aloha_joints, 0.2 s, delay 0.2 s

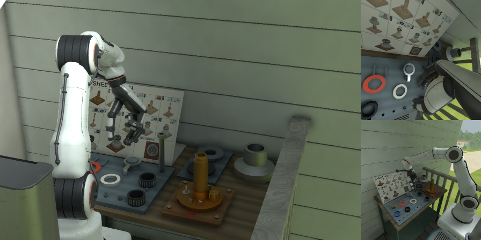R joints -15 24 89 -43 89 30, 575 109 181, -53 9 -85, 63 -62 -46, 46, tips 21 33 177, 34 100 178, 9 100 178, -14 57 94, -30 56 84. Torso joints 500. Base. Camera -803 -580 952, 86 29 -42, 32 -95 1
[-0.269, 0.422, 1.556, -0.755, 1.547, 0.525, 0.34, 0.021, 0.033, 0.177, 0.034, 0.100, 0.178, 0.009, 0.100, 0.178, -0.014, 0.057, 0.094, -0.030, 0.056, 0.084, 0.500, 0.000, 0.000, 0.000]

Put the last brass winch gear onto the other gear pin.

[-0.531, 0.615, 1.378, -0.933, 1.758, 1.187, 0.34, 0.021, 0.033, 0.177, 0.034, 0.100, 0.178, 0.009, 0.100, 0.178, -0.014, 0.057, 0.093, -0.030, 0.056, 0.084, 0.500, 0.000, 0.000, 0.000]
